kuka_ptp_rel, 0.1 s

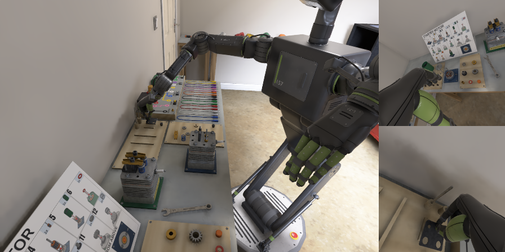R joints 90 56 -117 84 53 -57 90, 556 -420 53, -4 2 -100, 74 -67 -4, 0, tips 15 40 124, 17 51 125, 7 45 63, -10 41 57, -22 41 51. L joints 54 71 -15 123 76 -102 37, 405 343 339, 0 0 -100, -100 0 0, 96, tips 15 12 123, 21 -106 124, 4 -106 125, -13 -107 122, -28 -104 102. Torso joints 446. Base. Camera 780 530 652, -36 -74 -56, -90 43 2

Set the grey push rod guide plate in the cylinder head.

R: PTP_REL {A1 0.45, A2 0.25, A3 0.18, A4 0.42, A5 0.22, A6 -0.49, A7 -0.30}
